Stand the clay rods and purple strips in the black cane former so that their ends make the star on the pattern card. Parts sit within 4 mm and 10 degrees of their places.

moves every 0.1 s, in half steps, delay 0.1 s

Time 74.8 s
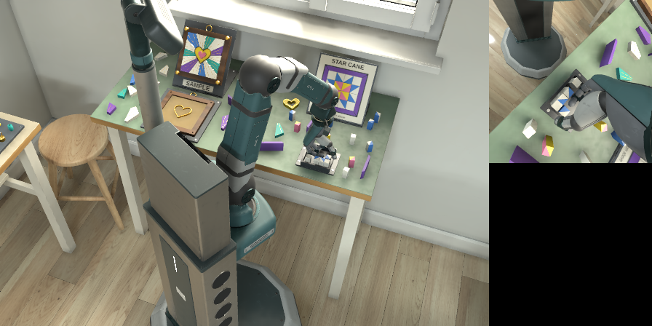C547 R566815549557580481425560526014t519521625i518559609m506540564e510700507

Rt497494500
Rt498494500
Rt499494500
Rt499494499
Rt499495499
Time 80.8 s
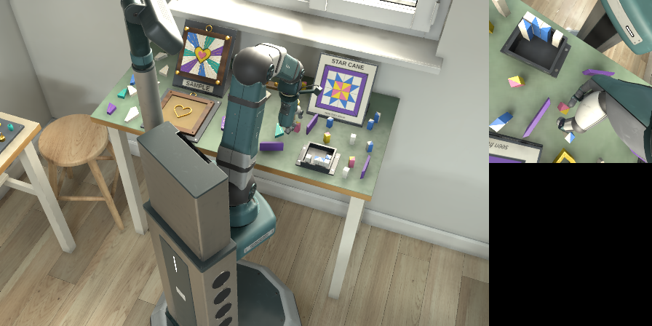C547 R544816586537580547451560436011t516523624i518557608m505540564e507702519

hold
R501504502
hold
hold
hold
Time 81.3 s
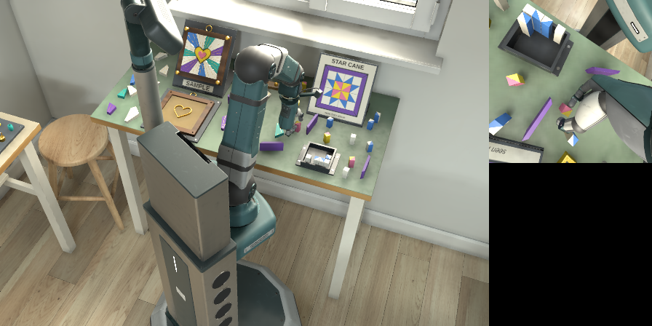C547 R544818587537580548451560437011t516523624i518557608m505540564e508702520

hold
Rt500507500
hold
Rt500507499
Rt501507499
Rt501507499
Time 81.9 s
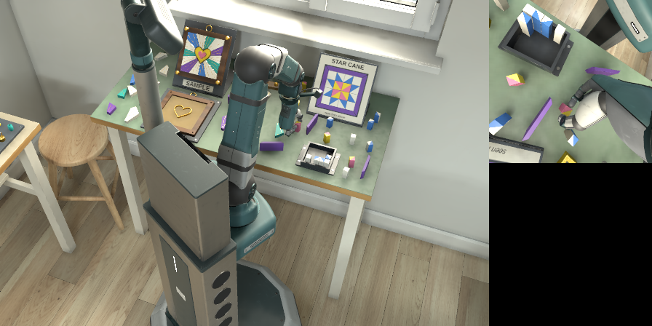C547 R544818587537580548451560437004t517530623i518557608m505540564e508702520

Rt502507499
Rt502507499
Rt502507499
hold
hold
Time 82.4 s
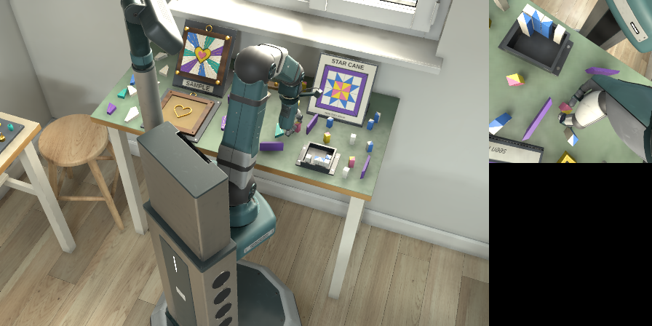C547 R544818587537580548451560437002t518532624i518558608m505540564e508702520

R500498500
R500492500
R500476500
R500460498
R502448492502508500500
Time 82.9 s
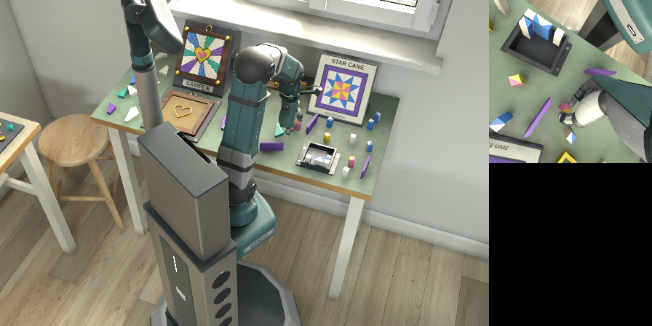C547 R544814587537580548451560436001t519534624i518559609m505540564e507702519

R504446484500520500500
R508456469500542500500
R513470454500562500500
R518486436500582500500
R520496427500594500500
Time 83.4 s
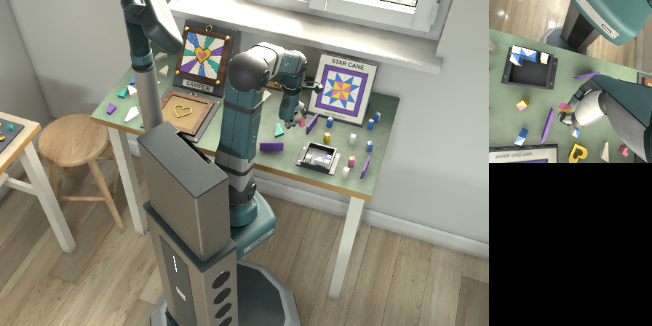C547 R547803578551580533433560457001t519534624i518559609m505540564e503699510

R525502424500600500500
R526502426500598500500
R524502436500586502500
R519502447500568502500
R513504464500546500500
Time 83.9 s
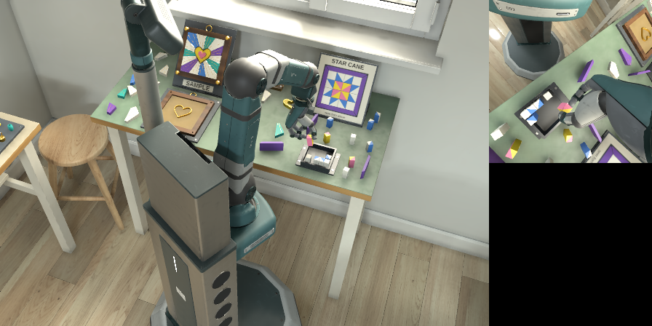C547 R553804557557580482424560525001t519534624i518559609m505540564e502698502

R507504479500526500500
hold
hold
R500500500500500500500
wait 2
R500504500500494500500
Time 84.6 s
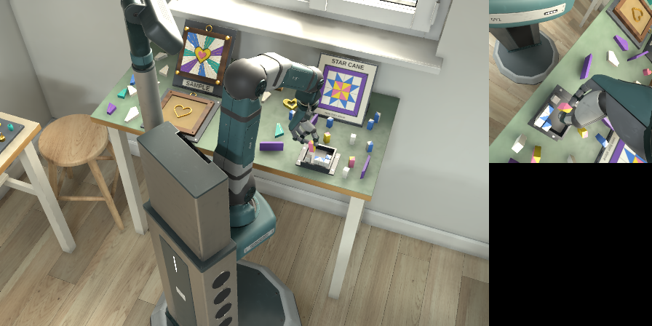C547 R554805554555580475428560534001t519534624i518559609m505540564e502697501

R500510498500488500500
R500520498500486500500
R500530498500490500500
R500536500
R500536500
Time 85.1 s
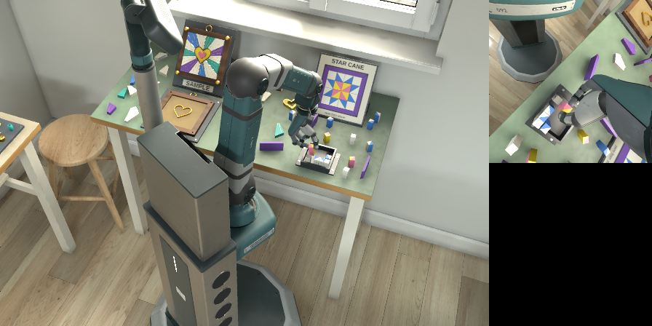C547 R554810553557580480425560527001t519534624i518559609m505540564e504698504

R500528500
R500520500
R500510500
R500506500
hold
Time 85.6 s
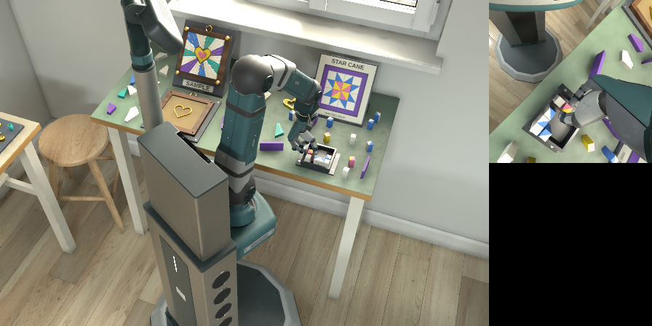C547 R554815554557580480425560527001t519534624i518559609m505540564e506699506

hold
hold
Rt503494501i500499500
Rt502492502i500499500
Rt502491501i500501500
Rt500493501i500501500
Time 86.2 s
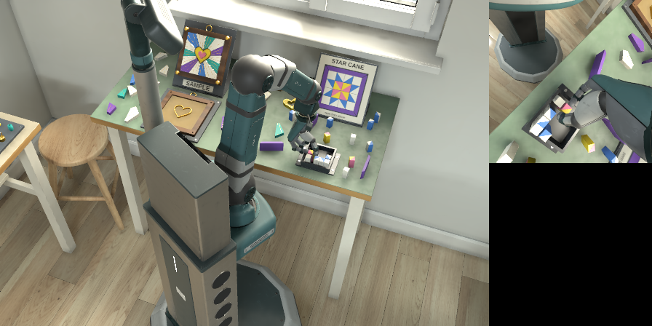C547 R554815554557580480425560527006t521528625i518558609m505540564e506699506

Rt498496500
Rt496496500
Rt496495500
Rt497494500
Rt498494500
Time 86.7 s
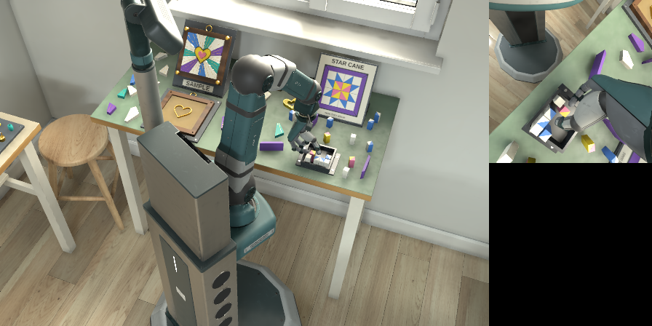C547 R554815554557580480425560527015t518520625i518559609m505540564e506699506

Rt499494500
Rt499494500
Rt499494499
Rt499507499
hold
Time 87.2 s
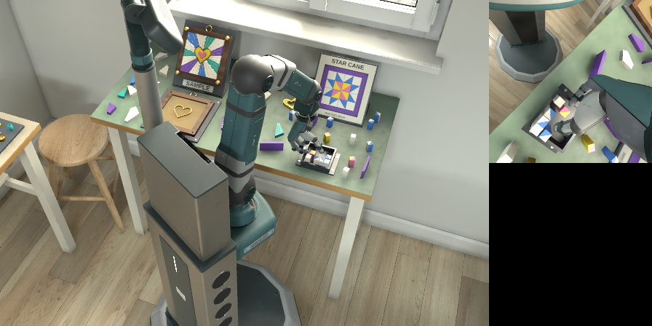C547 R554815554557580480425560527023t516512625i518559609m505540564e506699506

Rt499508500
Rt500505500
hold
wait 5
R500498500
R498494500
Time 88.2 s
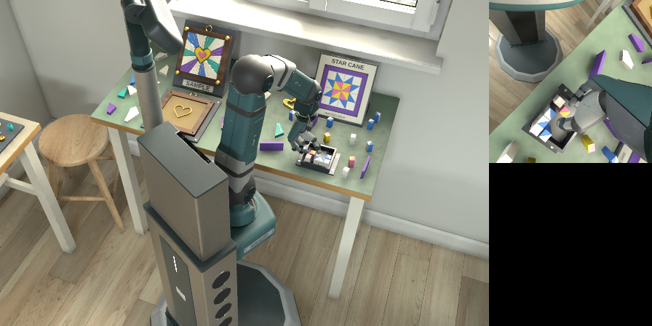C547 R554815554557580480425560527012t515522625i518559609m505540564e506699506

R498486500
R500476502
R504468509500508500500
R512466519500518500500
R526474537500536500500
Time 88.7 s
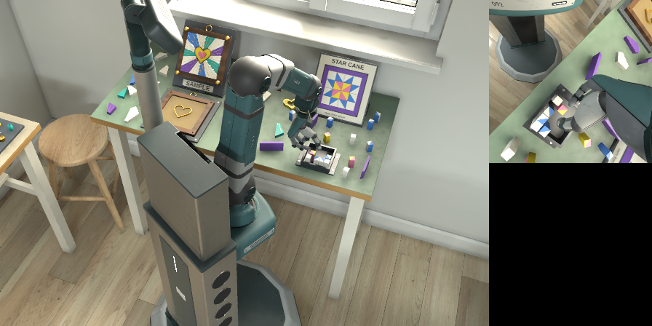C547 R554811554556580479426560529012t515522625i518559609m505540564e504698504

R540484555500556502500
R553496571500572502500
R558506576500578500500
R552512566500570500500
R541514551500554498500
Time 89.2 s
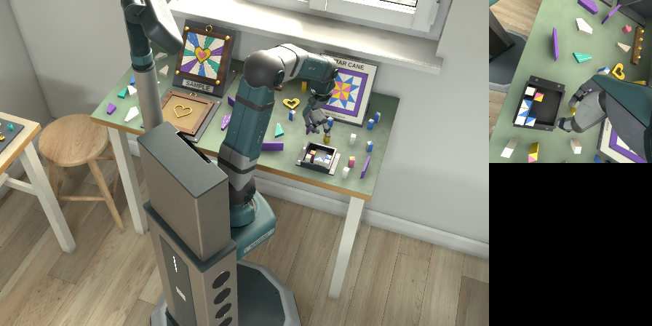C547 R564807568538580453449560561012t515522625i518559609m505540564e514703517

R523514530502532499500
R511512515502516499500
hold
R502502500
hold
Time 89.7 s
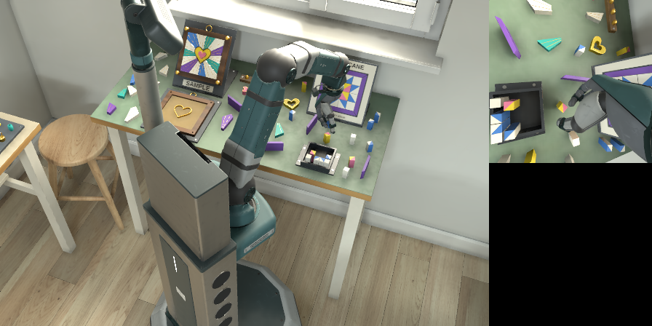C547 R570810575524580445468560573012t515522625i518559609m505540564e521707524

R500500500
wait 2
R500506498
R500516498
R500526498500498500500
R500532498
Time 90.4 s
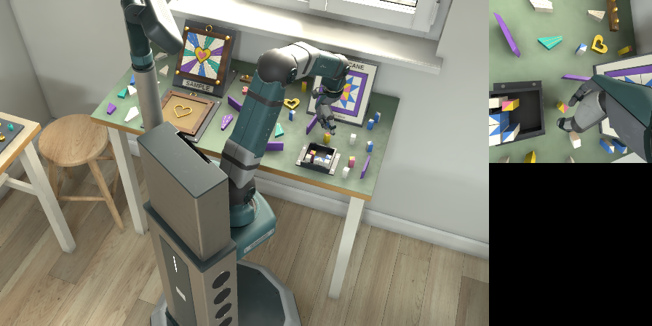C547 R570813575524580445468560573012t515522625i518559609m505540564e521708525

R501528496
R501520496
R501508496
R501502496
R502500499
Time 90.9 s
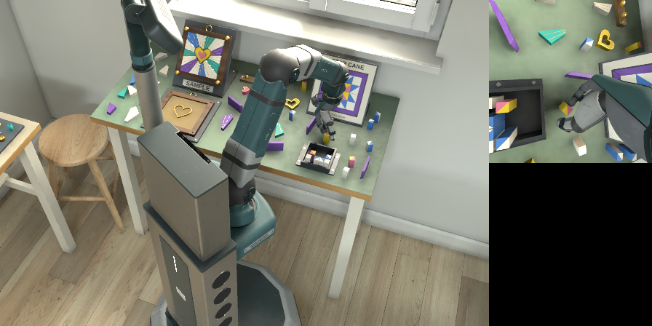C547 R570818574525580445468560573012t515522625i518559609m505540564e523709526

hold
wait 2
Rt499506500
Rt498508499
Rt499508499
Rt500507499
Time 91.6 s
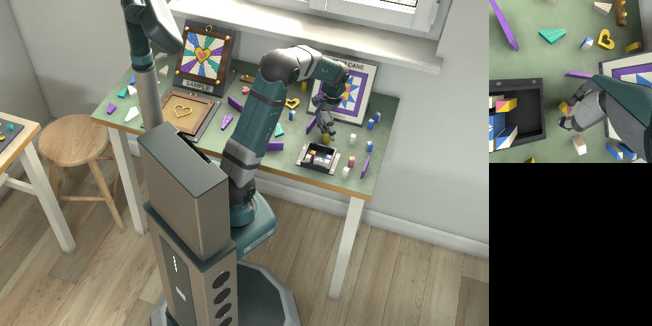C547 R570818574525580445468560573006t514528624i518559609m505540564e523709526

Rt501507499
Rt501507499
Rt501507499
Rt502506499
hold
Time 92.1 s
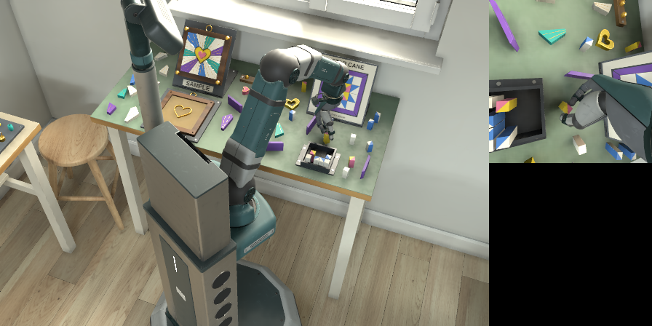C547 R570818574525580445468560573002t514534624i518560609m505540564e523709526

Rt501505499
hold
hold
R500498500
R500494500
R500480500
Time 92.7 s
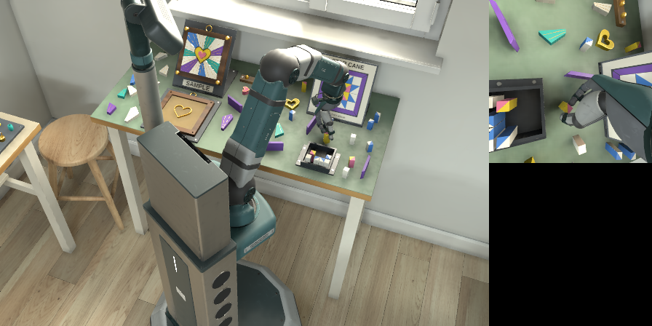C547 R570817574525580445468560573001t515535624i518561609m505540564e523709526

R499466498
R495454495500496500500
R490448489500488500500
R475452477500472500500
R458464461500454500500
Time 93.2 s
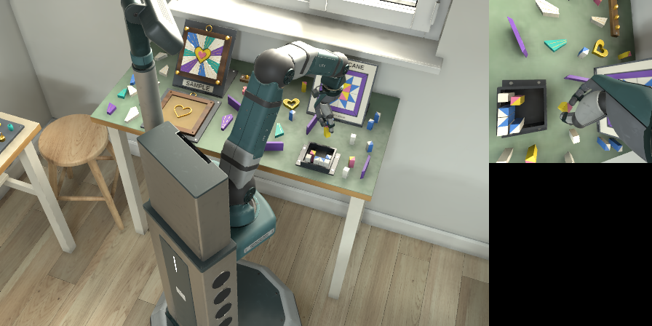C547 R568806572530580448461560570000t515535624i518561609m505540564e517705520

R442480444500434500500
R430494431498424501500
R434502432498428501500
R446504443500440500500
R466504463500460500500
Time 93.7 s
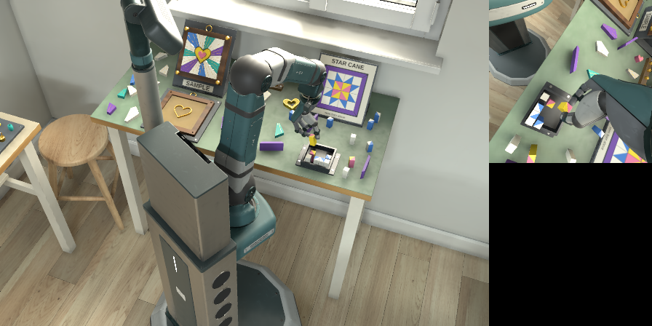C547 R553804557555580474429560536000t515535624i518561609m505540564e503698503

R480504481498476501500
hold
R497502497
hold
hold
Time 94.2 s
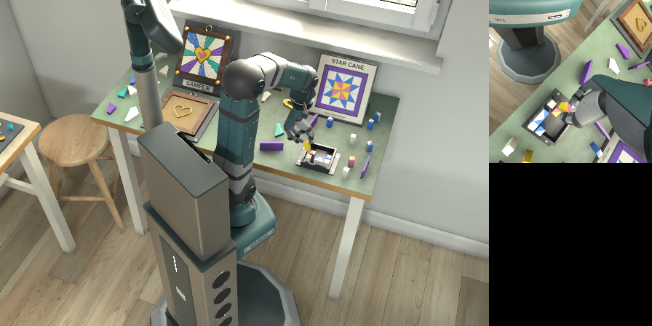C547 R550805555557580479425560527000t515535624i518561609m505540564e501697500

hold
R500502500
R500506500
R498516500
R498524500
R502522499
R509516498
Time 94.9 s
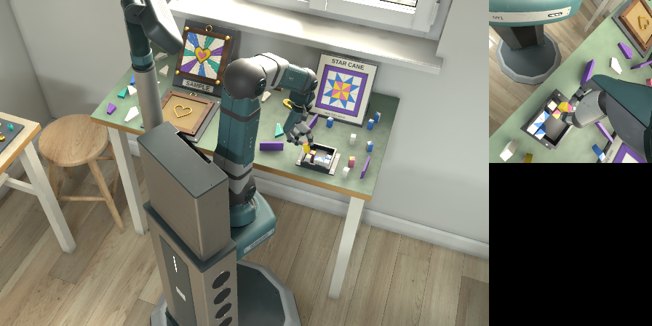C547 R550808555556580479425560527000t515535624i518561609m505540564e502698502

R511512497
R514510495
R518508492
R521508491
R525506492
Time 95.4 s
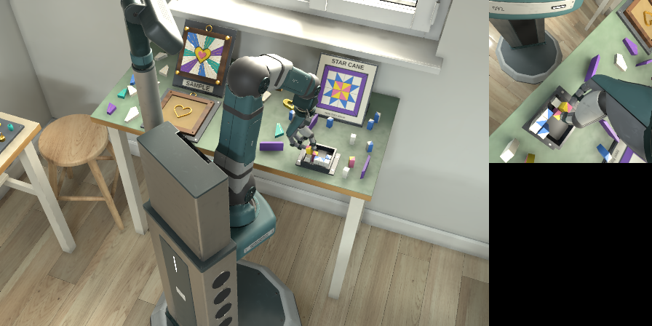C547 R554811553556580479425560527000t515535624i518561609m505540564e504698504

R527502492
R522500493
R516500494
R505500497
R498500501
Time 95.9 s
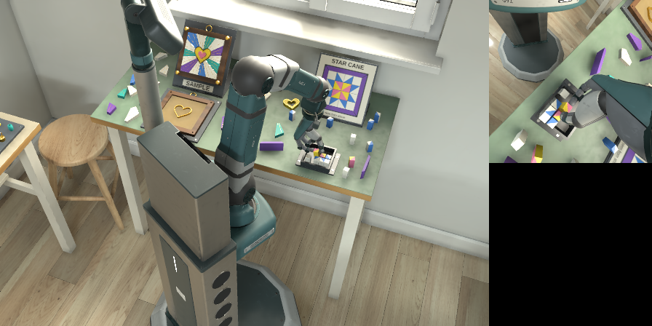C547 R559812552556580479425560527000t515535624i518561609m505540564e506698505

R486500505
R478504507
R478510507
R484514506
R491514504498500501500
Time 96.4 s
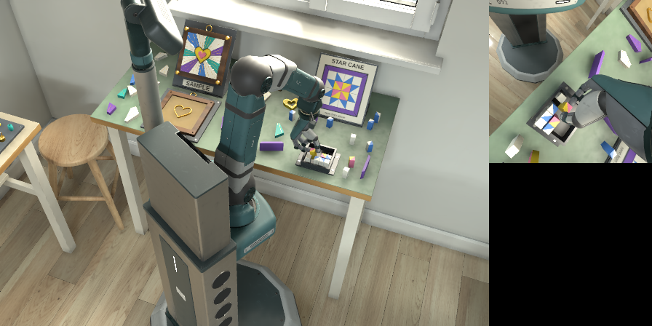C547 R555813553557580479425560527000t515535624i518561609m505540564e506698506

R498512501
R500508500500500500500
hold
hold
hold
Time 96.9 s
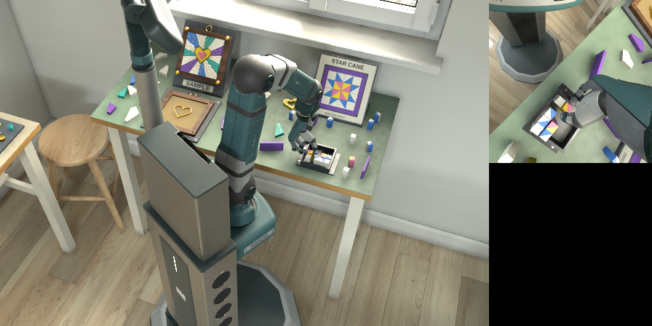C547 R554815553556580479425560527000t515535624i518561609m505540564e506699507

hold
Rt504496500i500499500
Ri500499500
Rt504496500i500501500
Rt501495500i500501500
Rt498495500
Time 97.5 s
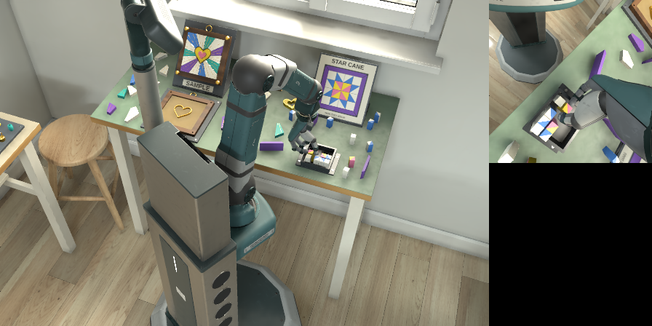C547 R554815553556580479425560527004t519532624i518560609m505540564e506699507

Rt497495500
Rt497495500
Rt498496500
hold
hold
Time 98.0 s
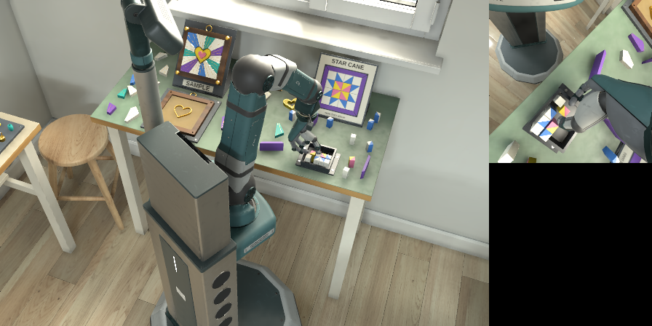C547 R554815553556580479425560527012t516523624i518561609m505540564e506699507

R500498500
R500492500
R498476500
R498464500
R498462500
R500470500
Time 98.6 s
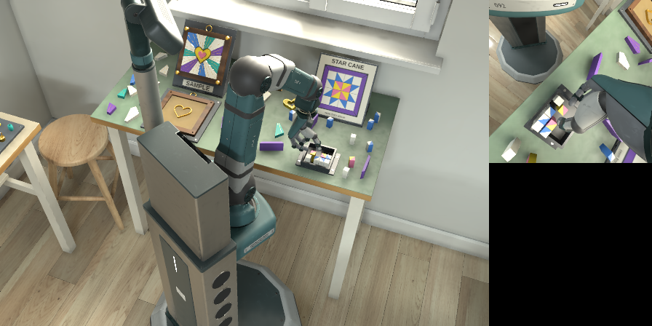C547 R554810553556580479425560527012t516523624i518561609m505540564e504698503

R500484502
R500494500
R500500500
R500500500502500499500
hold
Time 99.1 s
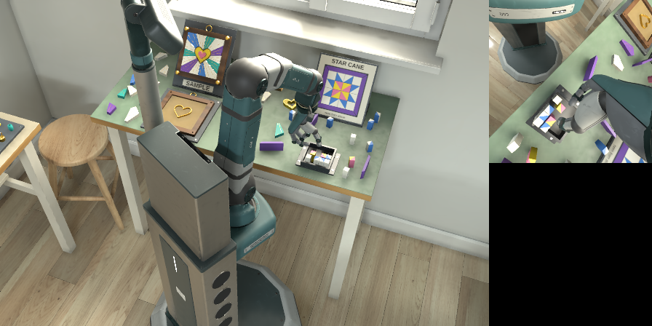C547 R554807553556580479425560527012t516523624i518561609m505540564e503698502

R500500500500500500500
hold
hold
R514500503500510500500t500494499i501496498m501503510
R530500512500522500500t501493493
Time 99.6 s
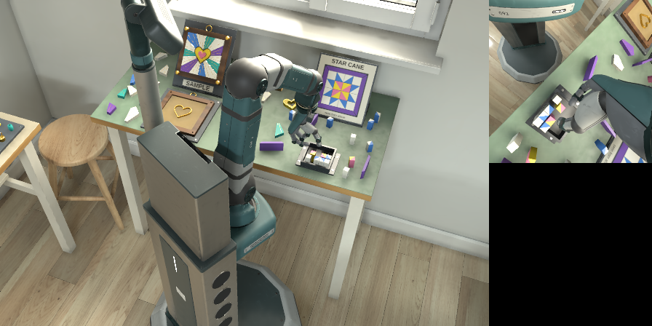C547 R554807553557580479425560527012t516523624i518561609m505540564e503698502

R557502520500542500500t500494484i500497499
R581502530502560499500t500497485
R604502536502578499500t500502490i500499500
R618502539502588499500t501514496
R624502541502592499500t501513499
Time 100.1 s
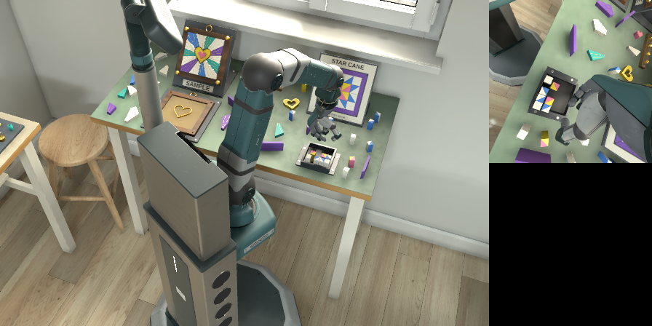C547 R573807559539580455448560561016t516519607i518557608m506543574e519704515

R626502541502592499500t501512499
R620502546503588497500t501509499
R609502551505582497500t500500498i500496498m500500499
R592500568505572497500t500499500i500499500m500501500
R576500585502560499500t500501500i500501500m500500501
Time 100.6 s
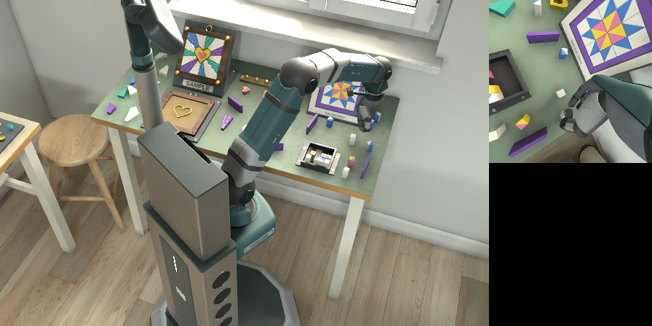C547 R599808569500581441502559581000t517535606i519556607m506543574e537716525

R559502597502550499500t500503501m500500501
R545504602502542499500i500501500
R533506591502534499500t501504498i501495498m500500498
R526510570502526499500t500502500i500500501m500501500
R516510543502516499500t500503498i500498499m500500499
